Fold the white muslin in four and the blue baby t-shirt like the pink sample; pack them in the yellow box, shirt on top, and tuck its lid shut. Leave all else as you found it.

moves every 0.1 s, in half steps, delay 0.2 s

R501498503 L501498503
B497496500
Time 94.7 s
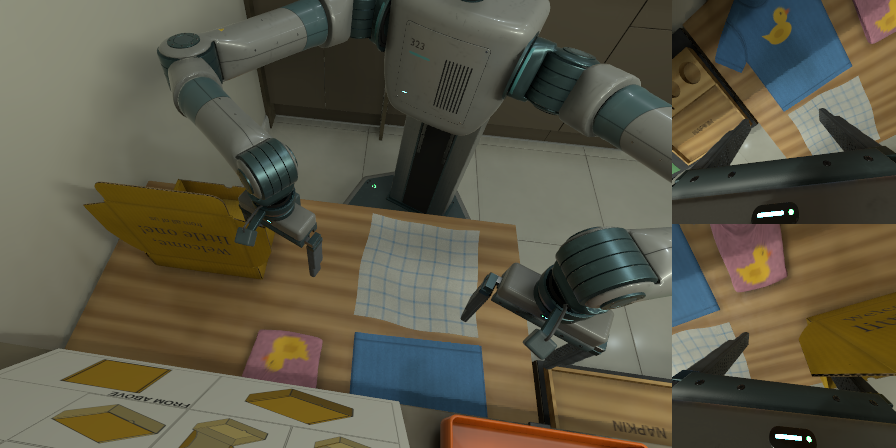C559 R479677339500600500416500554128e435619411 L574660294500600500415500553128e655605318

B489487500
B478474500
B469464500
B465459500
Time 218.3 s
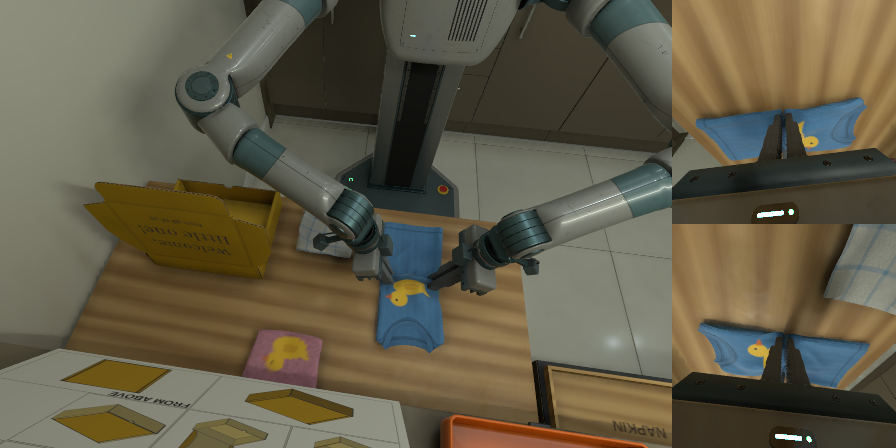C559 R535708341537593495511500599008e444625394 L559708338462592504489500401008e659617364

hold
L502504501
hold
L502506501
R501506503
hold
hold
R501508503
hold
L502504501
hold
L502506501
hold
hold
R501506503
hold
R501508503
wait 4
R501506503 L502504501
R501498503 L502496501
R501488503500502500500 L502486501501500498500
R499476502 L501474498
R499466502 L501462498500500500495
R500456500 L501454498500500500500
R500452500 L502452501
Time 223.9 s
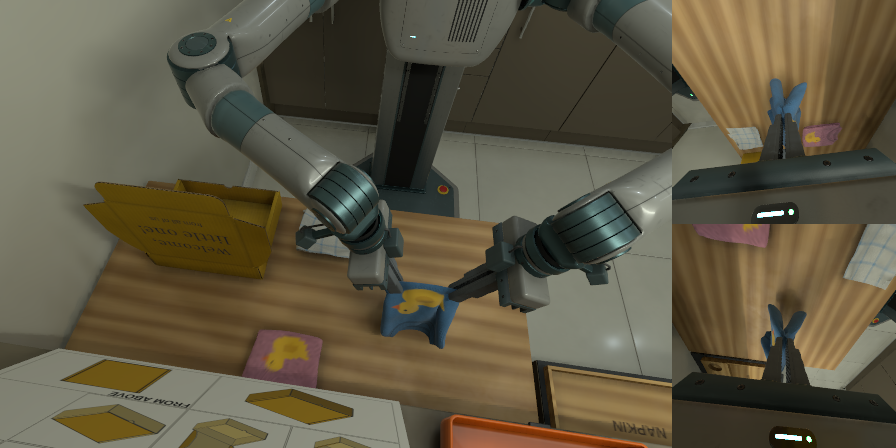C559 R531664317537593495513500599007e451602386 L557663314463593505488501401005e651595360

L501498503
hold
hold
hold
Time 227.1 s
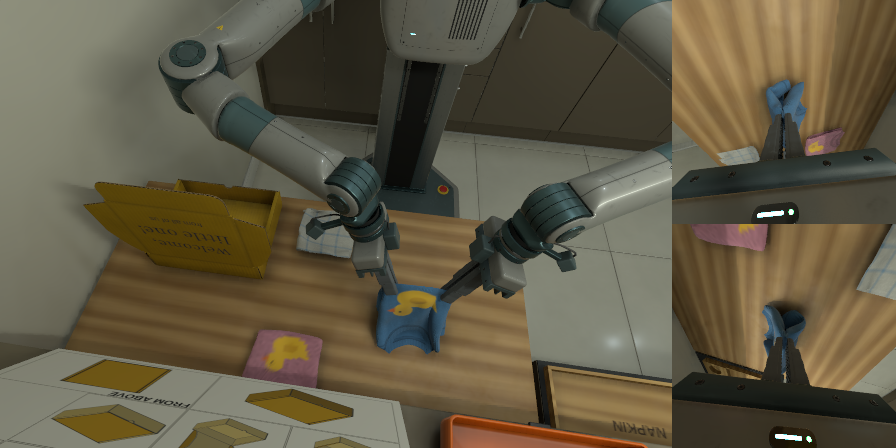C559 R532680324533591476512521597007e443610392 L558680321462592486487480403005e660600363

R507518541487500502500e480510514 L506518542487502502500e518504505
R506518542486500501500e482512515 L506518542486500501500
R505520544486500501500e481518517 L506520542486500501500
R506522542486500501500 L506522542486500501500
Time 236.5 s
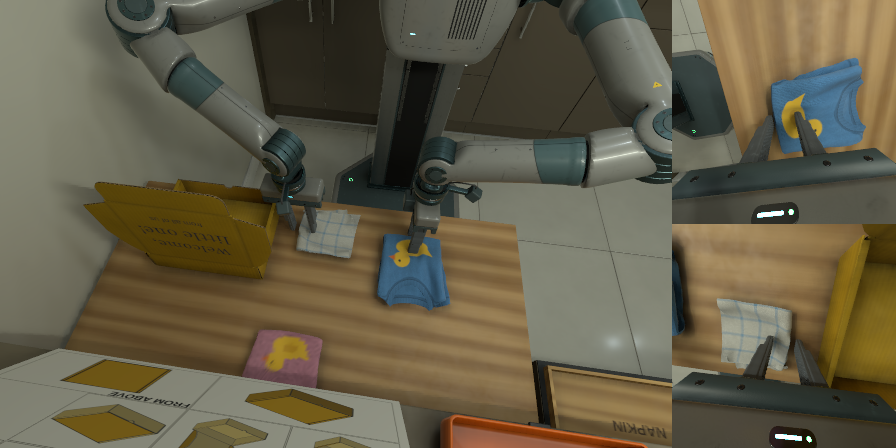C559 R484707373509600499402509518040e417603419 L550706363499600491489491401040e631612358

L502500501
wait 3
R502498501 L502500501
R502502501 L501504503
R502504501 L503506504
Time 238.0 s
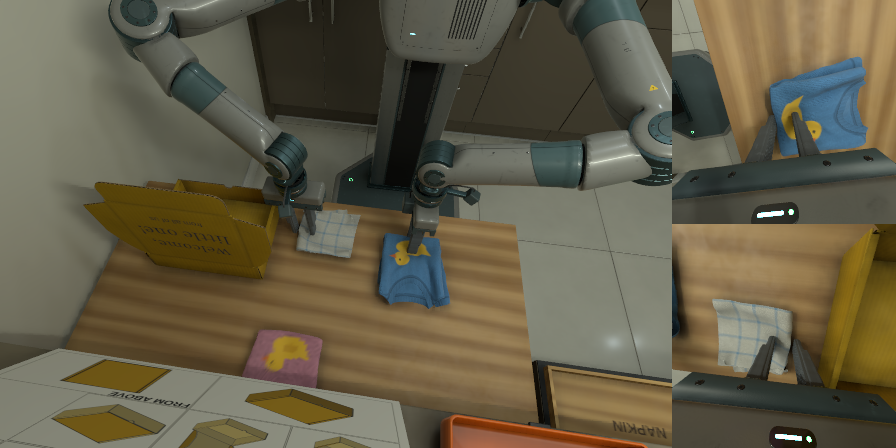C559 R484709373508600499402508518027e417604418 L550708363499600491489491401026e631613358

R513500501498500499490 L500500496
R512500500500500500495 L501500494500502500494
R512500500 L501502494
R512500500500500500492 L501500494500500500495
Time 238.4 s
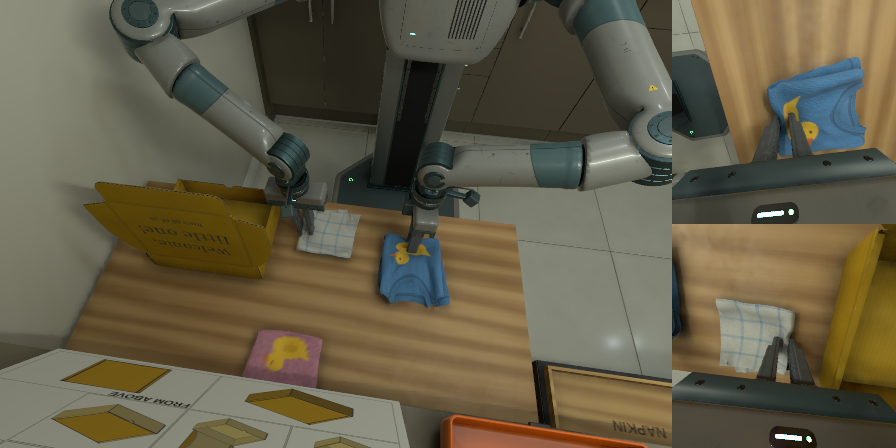C559 R486709373508600498402508518017e418604418 L550708362499600491489491401012e631613358

L501500494
R509502500500500500495 L501500494
R509502500500500500495 L500502491
R511502501
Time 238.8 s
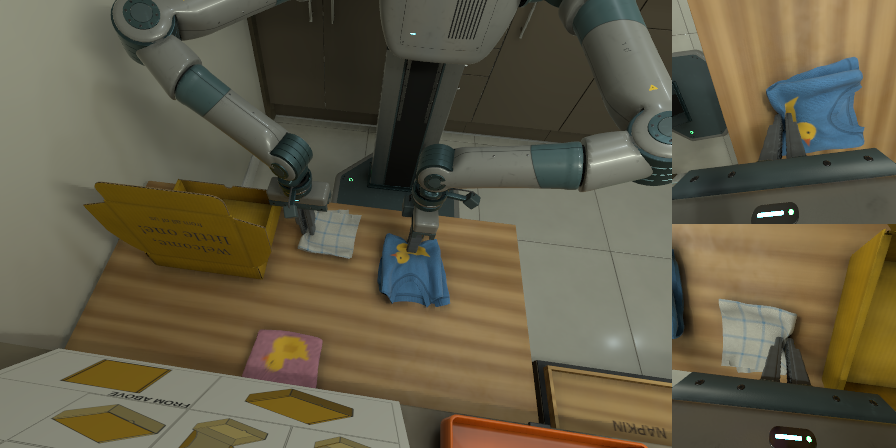C559 R487709373508600498402509518006e418604416 L550708361499600491489491401007e631613358

L501500494
hold
L501500498
R501500503
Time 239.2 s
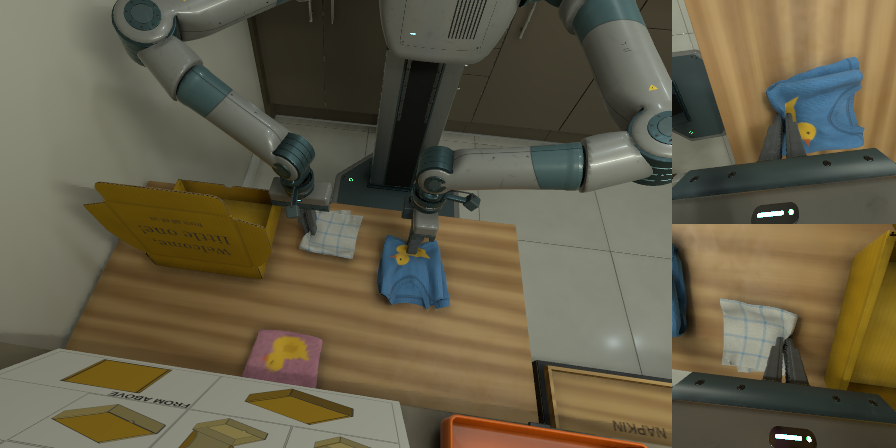C559 R488709373508600498402509518006e419604416 L550708360499600491489491401007e631613358

hold
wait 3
R503492502 L502492497
R508482502501500503500 L502484492503500499500
R512470500502500505500 L501472487
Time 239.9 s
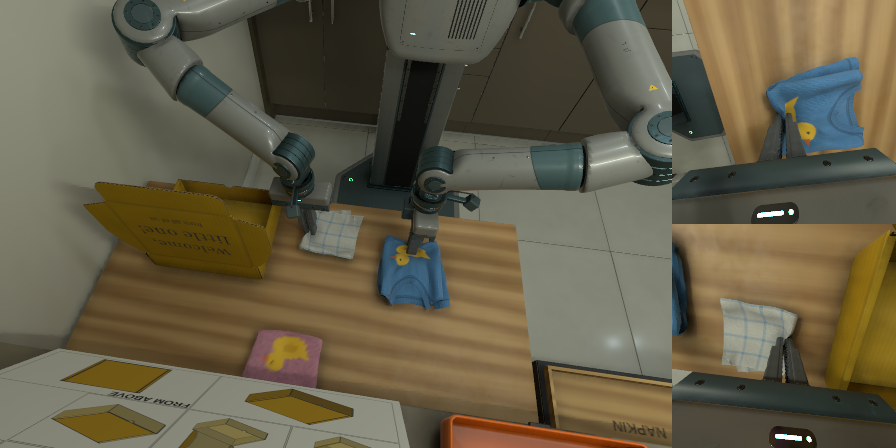C559 R488709373508600498402509518004e419604416 L550708360499600491489491401007e630613358

R514464499 L500466484505500498500
R517456498502500505500 L498460483
R518450501502498505500 L499456481505500498500
R518446501502498505500 L499452481504502500500
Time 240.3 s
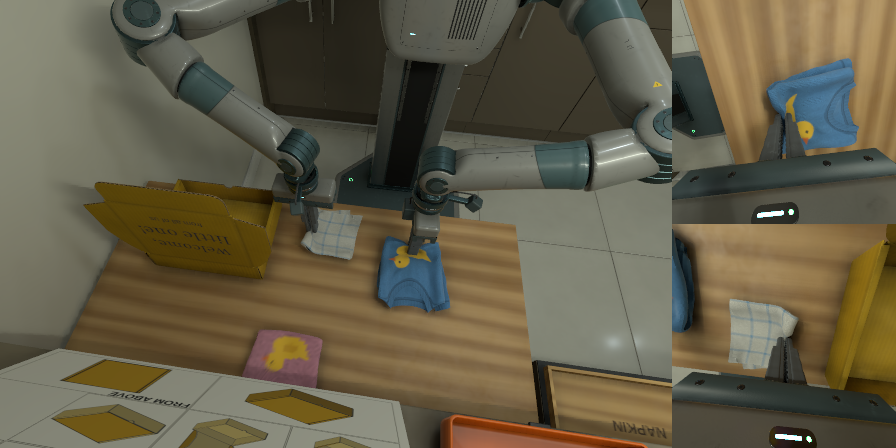C559 R490704372506600499402506518003e420602414 L549703357499600494489494401006e631610357

R518444501502498505500 L500450479504500500500
R516444500500500504500 L498450478504500500500
R516444500502500505500 L498450478505500498500
R512446500501500507500e516466484 L498452478505500498500
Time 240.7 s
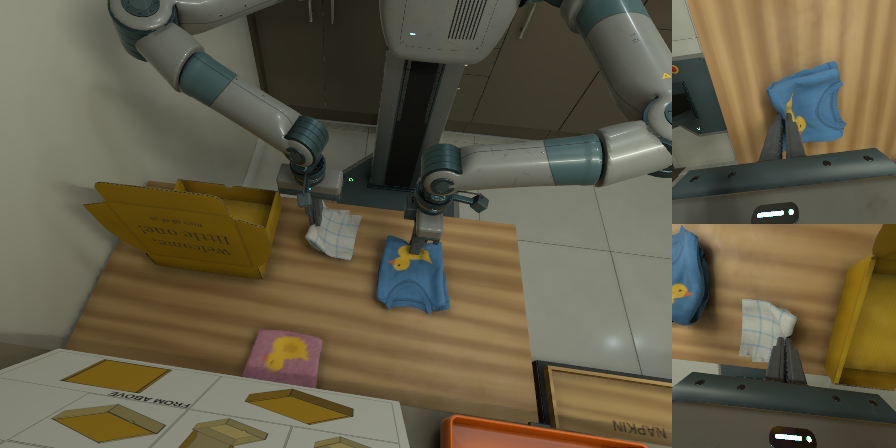C559 R493695372503600500402503517003e422597412 L549696353499600496489496401006e631606357

R509446500e514464487 L498452478
R504448500500498504500 L497452477503502499500
R502446501 L497450477
R499446502 L497450477
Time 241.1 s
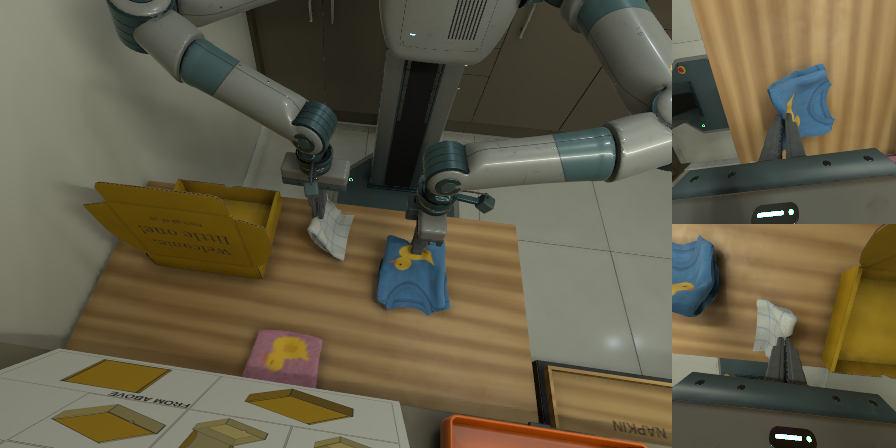C559 R494687372500600500401500517003e423591410 L548688349500600499489499401006e631601357

R495442502500498500500 L498448476500502500500
R493442501 L497446473
R490440501 L498446471500504500500
R489440499500498500500 L498446471
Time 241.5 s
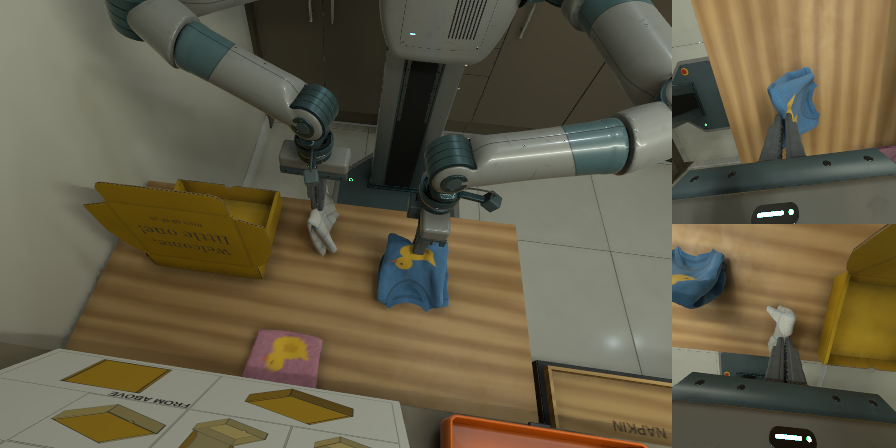C559 R493678372500600500401500516003e422587412 L547680345501600500487500401006e630597357

R488442500e497468514 L498446471
R489444499502498501500 L499448474500502500500
R489446499 L499452474
R489450499502498501500 L498456476499502502500
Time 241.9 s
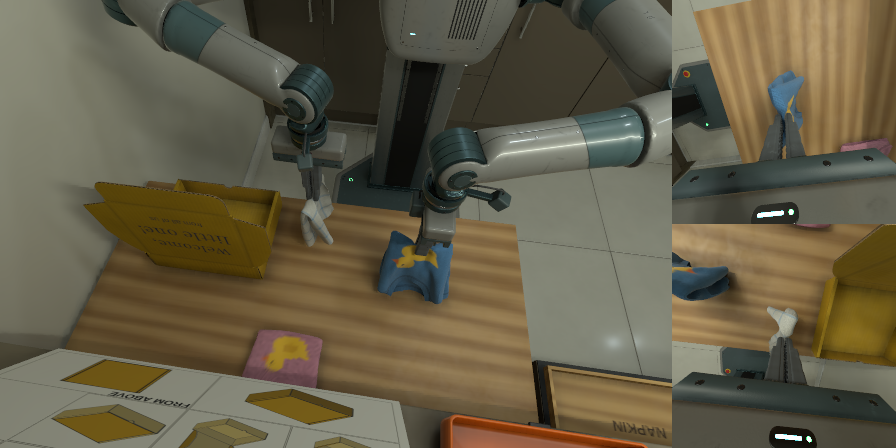C559 R491668371500600500401500515003e421582415 L547671340501600500486500401006e629592357

R490456501500498500500 L498460478499504502500
R493464501 L498466483
R495470502500498500500 L500472488
R497480501 L499482493
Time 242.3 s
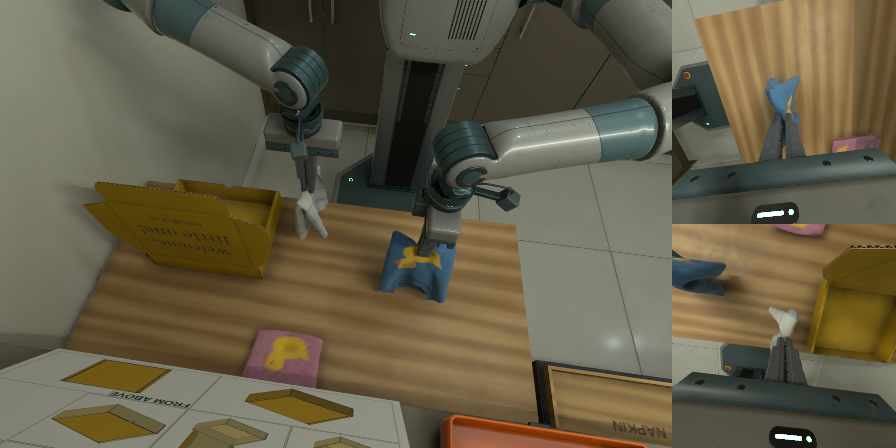C559 R489661371500600500401500514003e420579418 L546665336500600500484500401006e629589357

L502490497
hold
hold
hold
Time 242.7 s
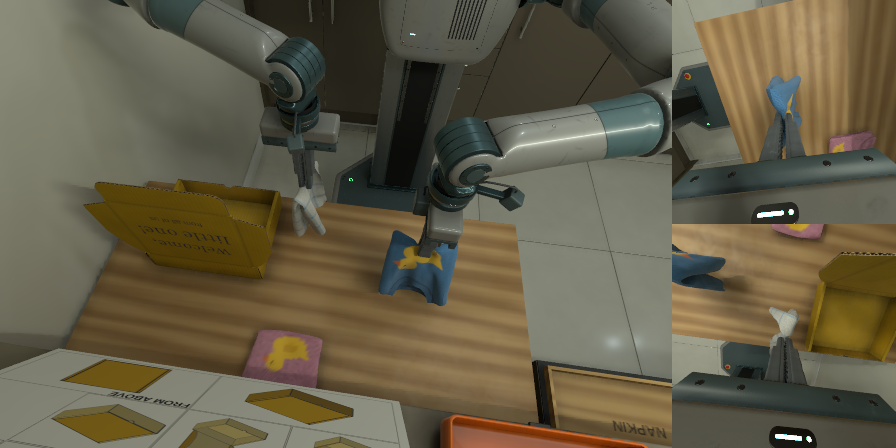C559 R489659371500600500401500513003e420578419 L546663335500600500484500401006e628588357

hold
hold
R503498502
hold
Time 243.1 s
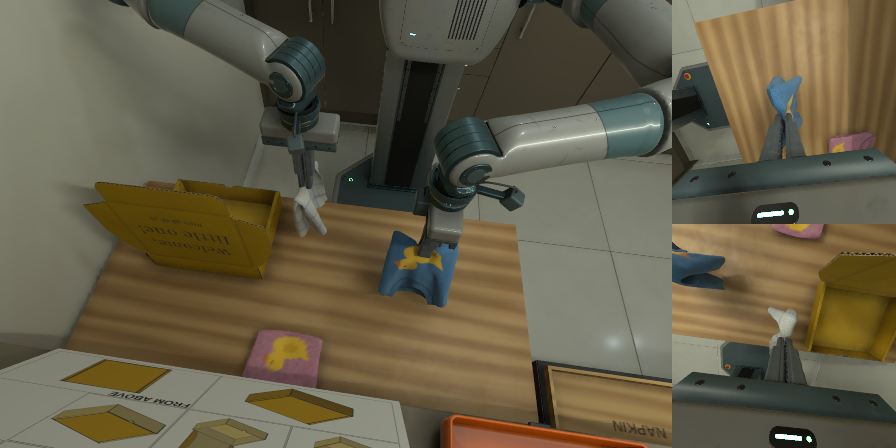C559 R489659371500600500401500513003e420578419 L546663335500600499484499401006e628588358

hold
hold
hold
hold
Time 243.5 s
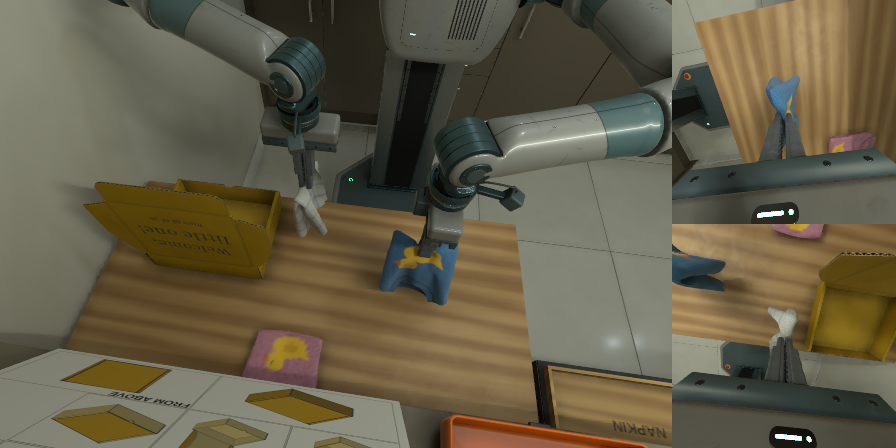C559 R489659371500600500401500513003e420578419 L546663335500600499484499401006e628588358

hold
hold
hold
hold
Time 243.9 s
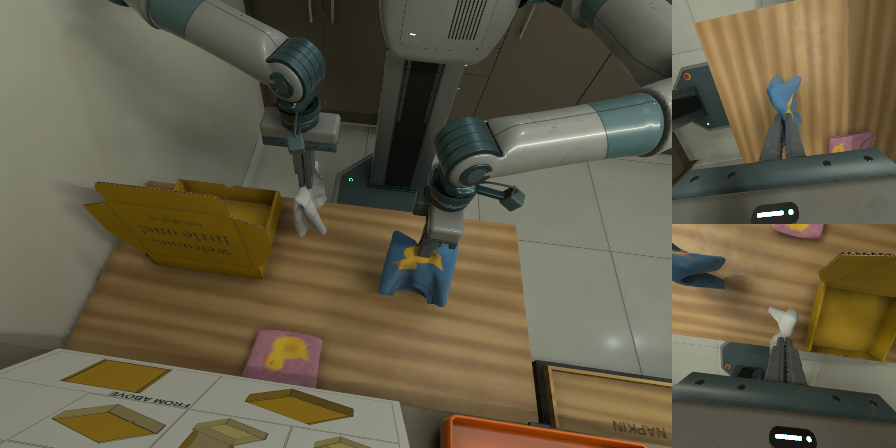C559 R489659371500600500401500513003e420578418 L546663335500600499484499401006e628588358

hold
hold
hold
hold
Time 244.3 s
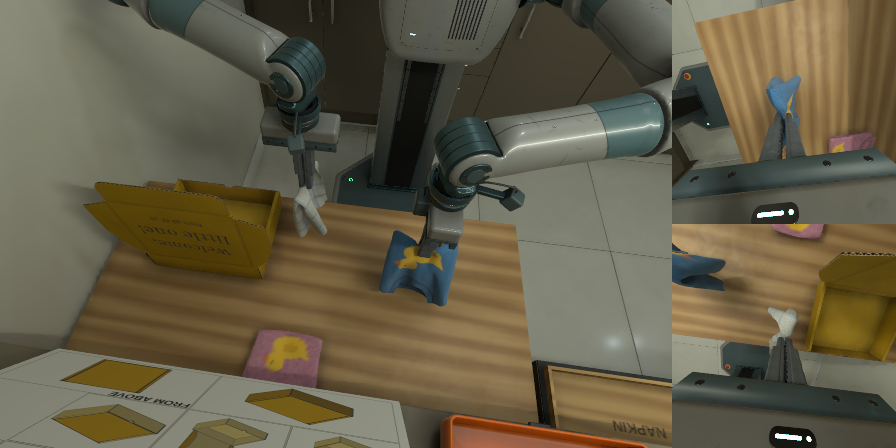C559 R489659371500600500401500513003e420578418 L546663335500600499484499401006e628588358

hold
hold
hold
hold
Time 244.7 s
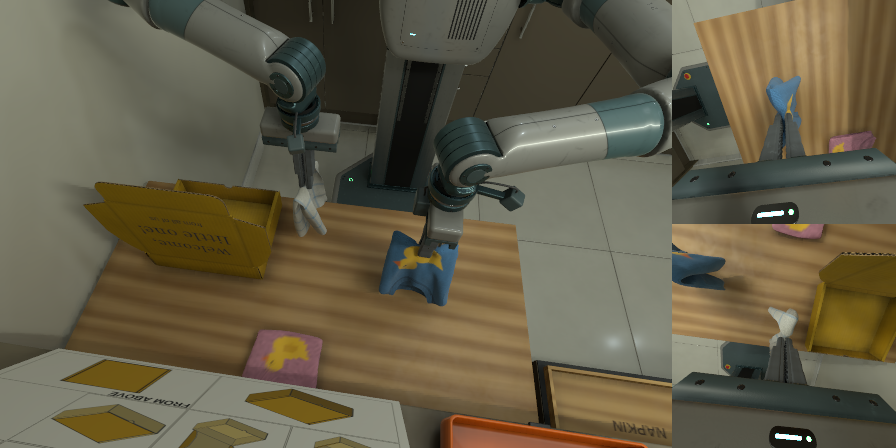C559 R489659371500600500401500513003e420578418 L546663335500600499484499401006e628588358

hold
hold
hold
hold
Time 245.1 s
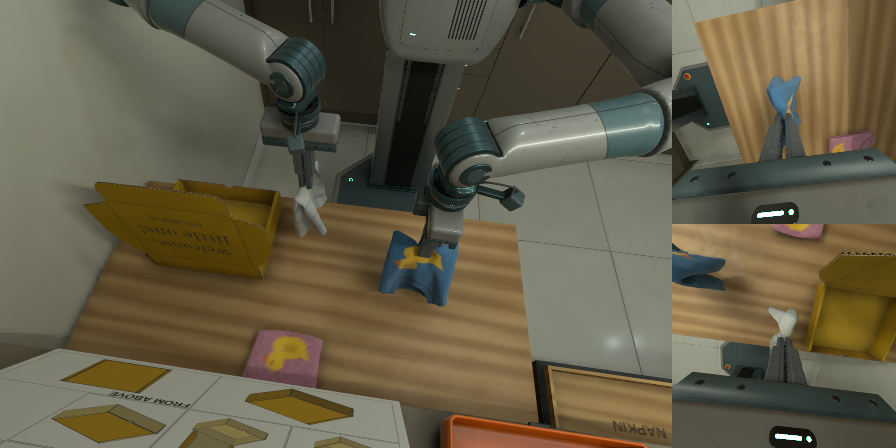C559 R489659371500600500401500513003e420578419 L546663335500600499484499401006e628588358

hold
hold
hold
hold
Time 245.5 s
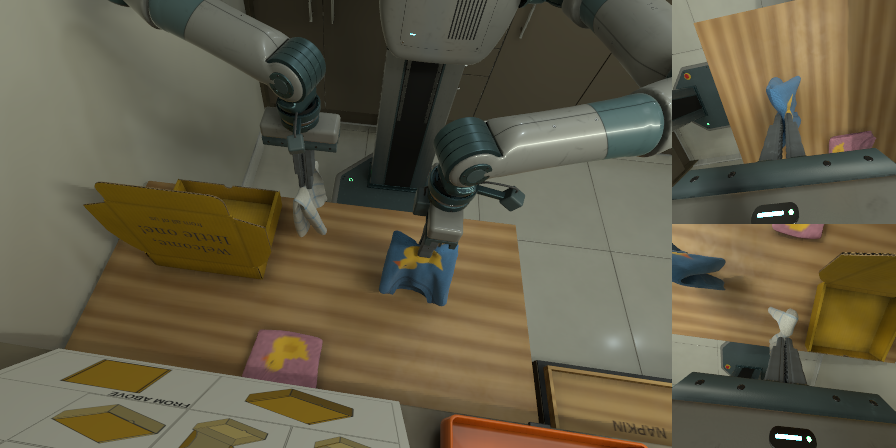C559 R489659371500600500401500513003e420578419 L546663335500600499484499401006e628588358

hold
hold
hold
hold
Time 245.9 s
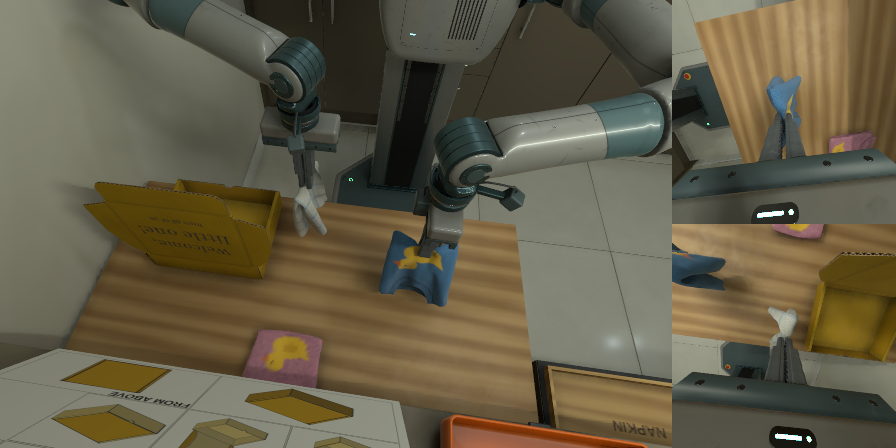C559 R489659371500600500401500513003e420578419 L546663335500600499484499401006e628588358

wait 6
R503496502 L503498502
R506496501 L507498504 B501500498
R509498500500498500500 L511498504 B501500496
R512498500 L516498504500498500500 B502501494
R514498499500496500500 L520498505500496500500 B502501493
R520498497499496502500 L524496507e513494501 B503501491
R523498497499494502500 L528498507500494500500 B503501490
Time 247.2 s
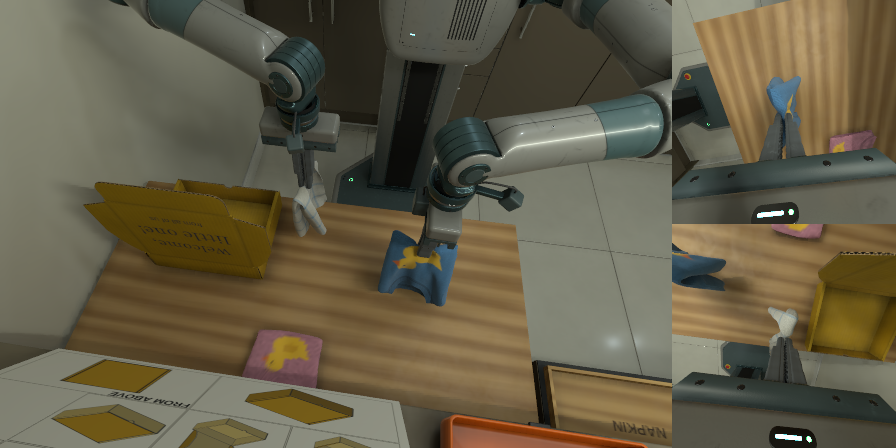C559 R488659371500600500401500514003e420578419 L545663335500600499483499401006e628588356

R525498496500494500500 L530496508500494500500 B504501488
R528498495500494500500 L536498509500494500500 B505501487
R531498494498492499500 L538498510500494500500 B505501486
R533498494498492499500 L542500510500492500500 B505502484
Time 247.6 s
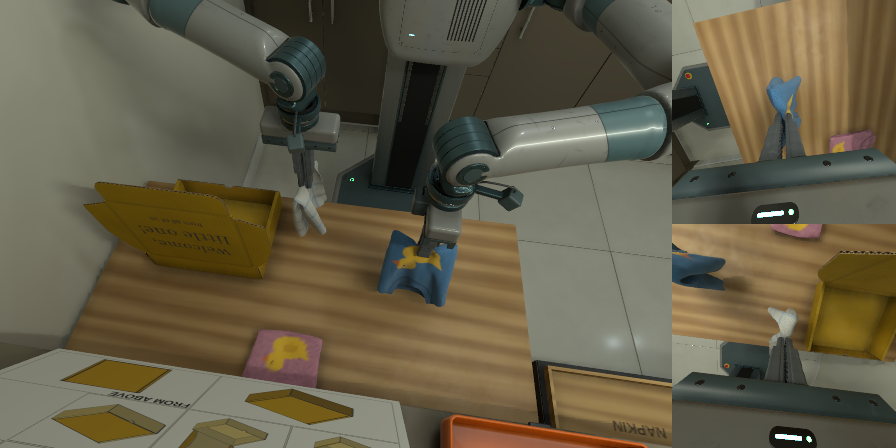C559 R488659371500600500401500514003e420577419 L545663335500600499483499401006e628587354

R535498495500490500500 L547498510500490500500 B506502482
R538496494500490500500e528492467 L549496511500490500500 B506502481
R540498490500490500500e529490466 L551498511503490499500 B506502481
R542498491500490500500 L555498513503490499500 B507502479
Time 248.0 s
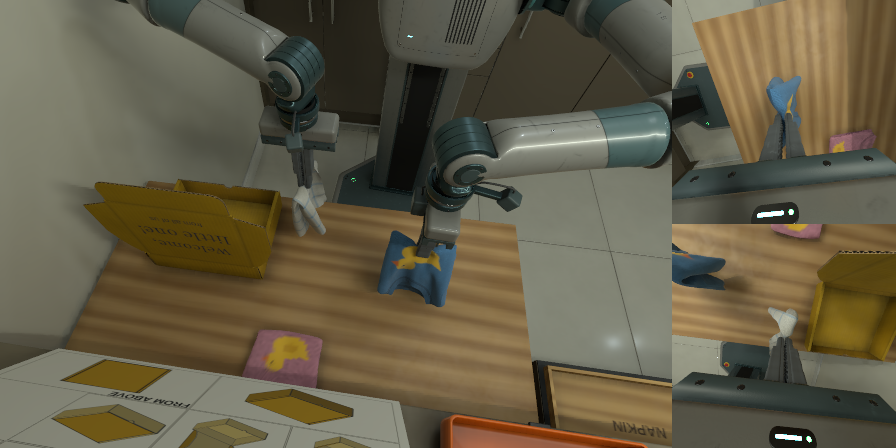C559 R488659371500600500401500514003e420577420 L545663335500600499483499402006e629587347

R543498492500490500500 L558498515500490500500 B508502478
R546498492500488500500 L558498515500488500500 B507502477
R547498490500488500500 L560498516500488500500 B507502477
R549496491498488499500 L562496516500488500500 B508502476
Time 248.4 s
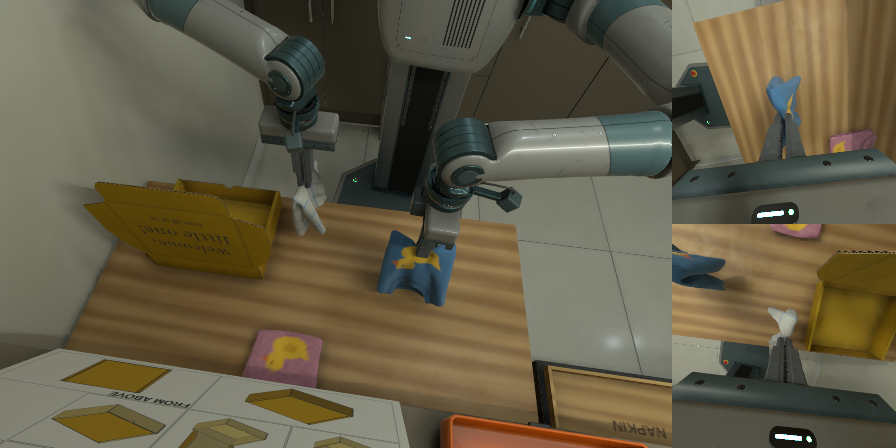C559 R488659371500600500401500514003e421575420 L545663335500600500482500402006e629587343

R549498491498488499500 L565496516500488500500 B508502476
R550500489500488500500 L566500514501488498500 B508503475
R552500490500486500500 L567500515501486498500 B508503475
R552498490500486500500e535494458 L567498515501486498500e561496509 B509502474
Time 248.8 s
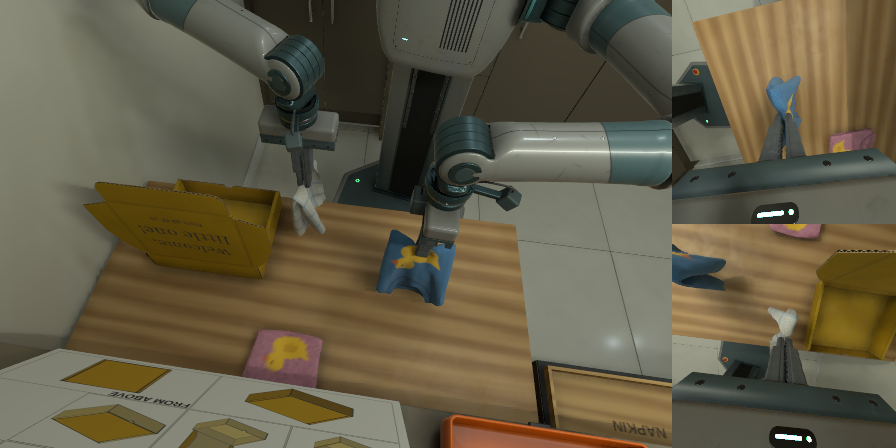C559 R488659371500600500401500514003e421575421 L545663335500600499482499402006e629586334

R553498488500486500500 L567498515500486500500e563494510 B509502475
R550496489500488500500 L565498516500488500500 B508502475
R550498489500488500500 L566498517500488500500 B508502475
R551498492498488499500 L566498517501488498500 B508502475
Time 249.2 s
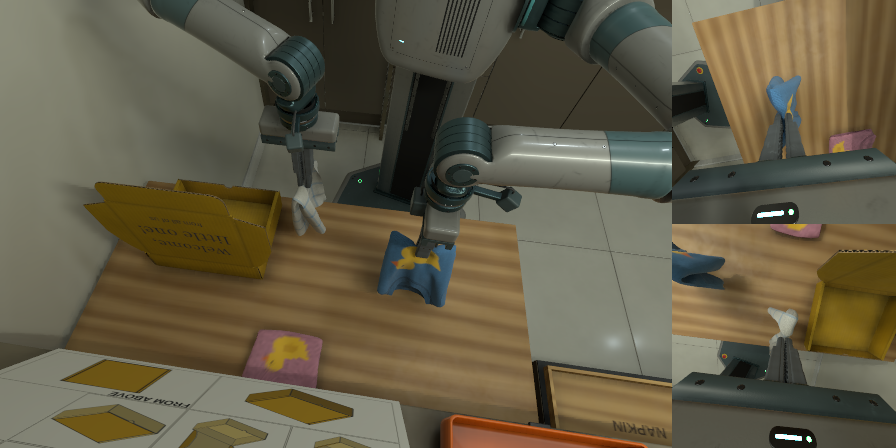C559 R488659371500600500401500514003e422574421 L545663335500600499483499402006e629586329

R549498491498488499500 L565496516501488498500 B508503475
R549498491500486500500 L563498515501488498500 B508503475
R547498490500488500500 L562498516500488500500 B508502476
R546498492500488500500 L560498516500488500500 B508502478
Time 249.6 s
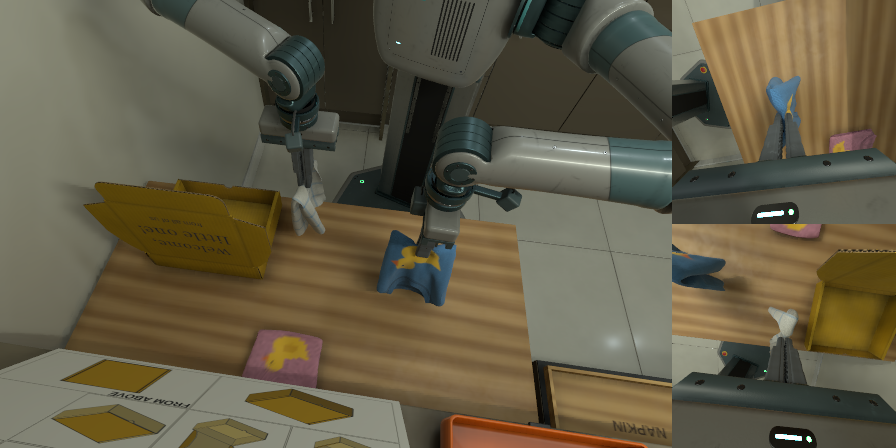C559 R488659371500600500401500515003e423573422 L545663335500600499482499402006e628586321

R543500492500488500500 L558498515500488500500 B507502478
R542498491500488500500 L555498513500488500500 B507502479
R542498491500490500500e525498468 L552498513501490498500 B506502480
R539498492498490499500e523496472 L549498514501490498500 B506502481
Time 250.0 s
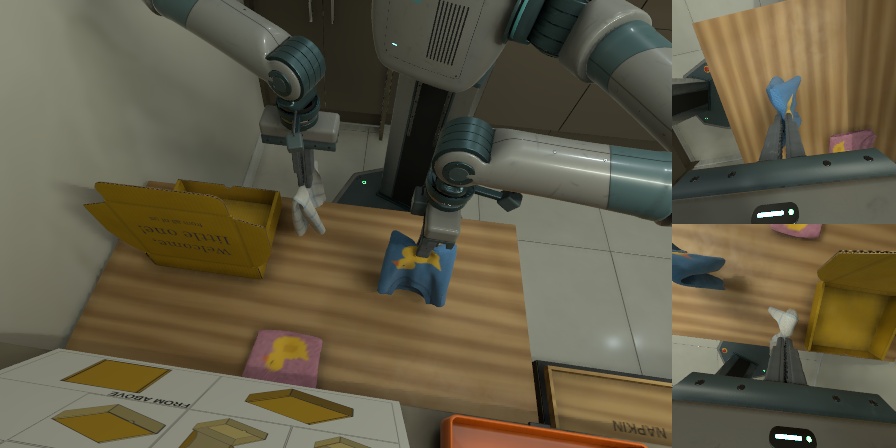C559 R488659371500600500401500514003e423573422 L545663335500600499482499402006e627586316

R536498493498492499500 L548498513501490498500 B506502482
R532498495498492499500 L544498511500492500500 B506502484
R531498494500492500500 L540498511500492500500 B505501485
R528498495500492500500 L536498509500494500500 B504501486
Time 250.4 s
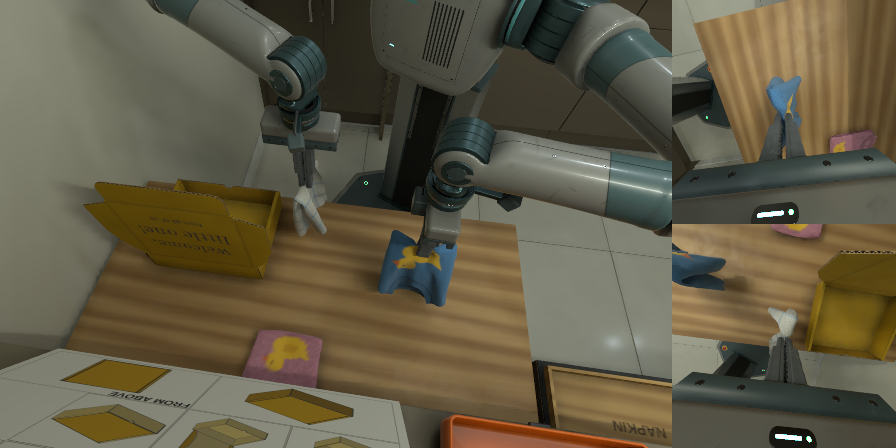C559 R489659371500600500401500514003e424572423 L545663335500600500483500401006e626587311

R524498498500494500500 L533498511500494500500 B504501488
R522498498500494500500 L529498509500494500500 B504501489
R519500499 L526498508500494500500 B503501491
R514500499500496500500 L519498506 B502501492
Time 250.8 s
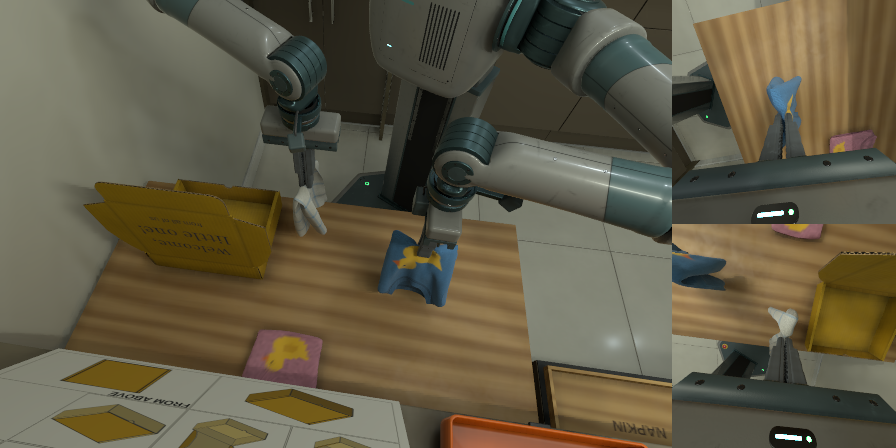C559 R489659371500600500401500514003e424572423 L546663335500600500483500402006e626588309

R512500500 L518496505e513492505 B502501494
R509498500500496500500 L512496507500498500500e510494503 B502500496
R506498501 B501500498
L503498504
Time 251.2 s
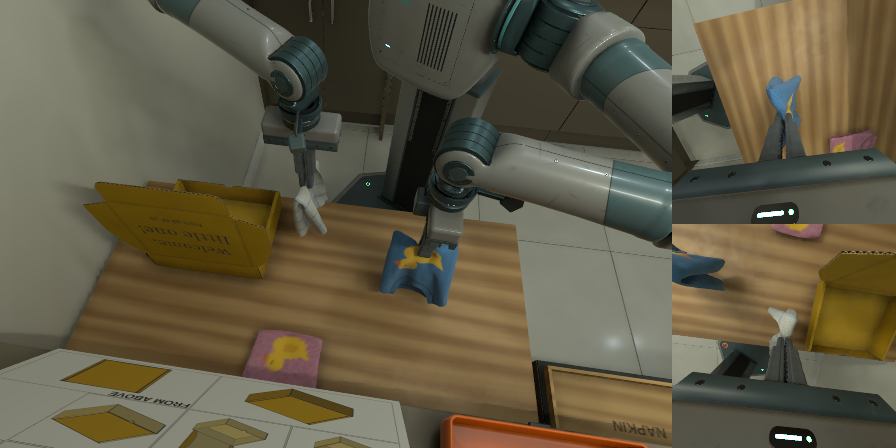C559 R489659371500600500401500514003e425573423 L546663335500600500483500402006e626588308

hold
hold
L501498503
hold
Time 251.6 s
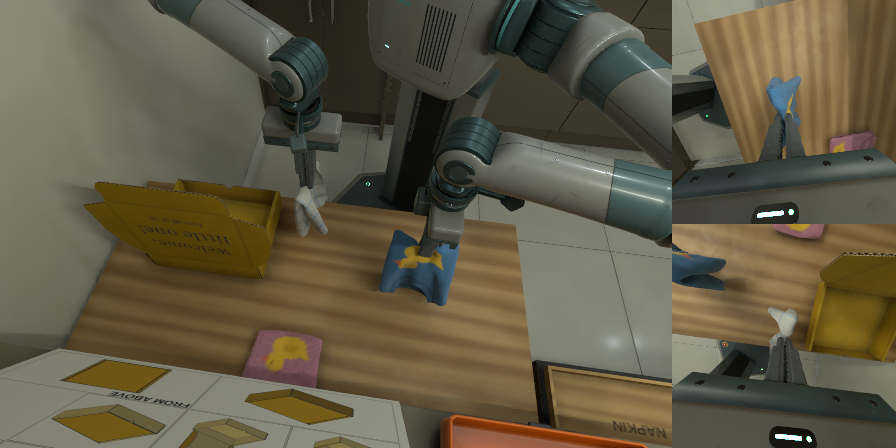C559 R489659371500600500401500513003e425573423 L546663335500600500483500401006e626587307

hold
hold
hold
hold
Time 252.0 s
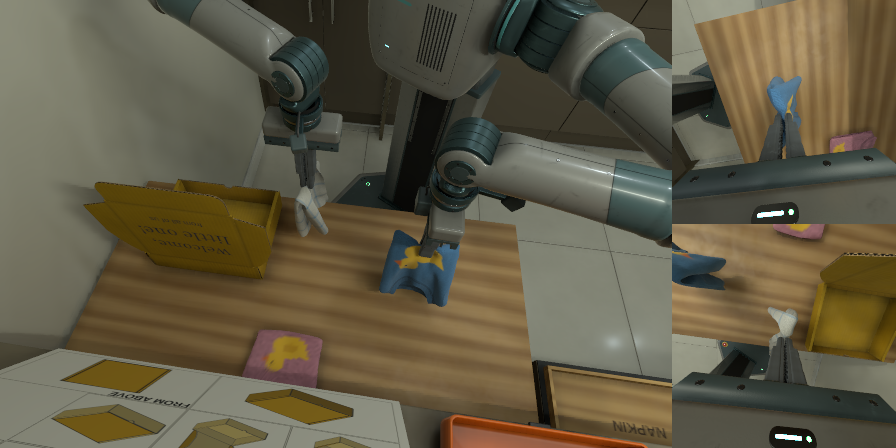C559 R489659371500600500401500513003e425573423 L546663335500600500483500401006e626587308

hold
hold
hold
hold
